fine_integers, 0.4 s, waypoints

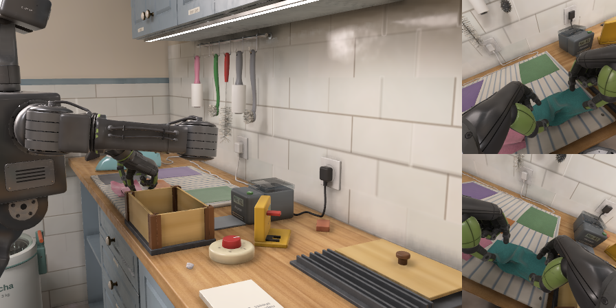R 365 -23 75, 9 32 -94, 96 -27 0, 20, tips 15 22 124, 16 71 125, 6 44 74, -10 40 66, -22 39 60. L 393 73 77, -9 -33 -94, -96 27 0, 20, tips 15 -23 125, 15 -71 125, 7 -44 75, -10 -40 66, -21 -39 60. Base. Camera -303 -1184 406, 65 74 -17, 75 -66 -1
36541,-2327,7545,-23188,-17607,-4040,2019,1527,2240,12405,1566,7136,12517,606,4381,7445,-1004,3978,6577,-2155,3868,5980,39344,7277,7682,17196,-22747,3064,1978,1484,-2279,12455,1546,-7149,12528,654,-4365,7462,-981,-4016,6604,-2140,-3915,5951,0,0,0

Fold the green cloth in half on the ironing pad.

51957,-6331,8913,-23142,-17546,-4029,2774,1524,1712,12404,1467,7660,12520,599,4378,7450,-1010,3976,6565,-2132,3866,5993,54854,3298,9021,17184,-22780,2984,2768,1484,-1706,12454,1494,-7536,12528,651,-4362,7468,-984,-4026,6563,-2071,-3935,5864,-6,13,3
